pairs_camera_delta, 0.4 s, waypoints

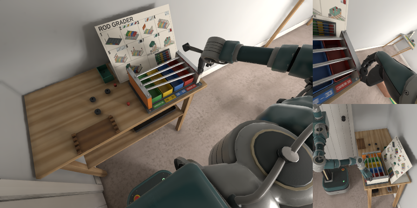R 228 -180 714, 0 52 86, 34 -80 49, 22, tips 15 28 124, 24 64 125, 6 67 125, -10 40 63, -21 39 57. Base. Head -32 59. Camera 628, 0 -52 -85

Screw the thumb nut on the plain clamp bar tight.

position x=-2 y=-2 z=+1 rotation rx=+0.1 ry=+22.6 rz=+37.7 grip=-15 thumb thumb_x=+2 thumb_y=+15 thumb_z=-4 index index_x=-1 index_y=-6 index_z=-1 middle middle_x=-1 middle_y=-10 middle_z=-4 ring ring_x=+0 ring_y=+0 ring_z=-5 little little_x=+1 little_y=+0 little_z=-3 | base forward=+0 left=+0 turn_left=+0.0
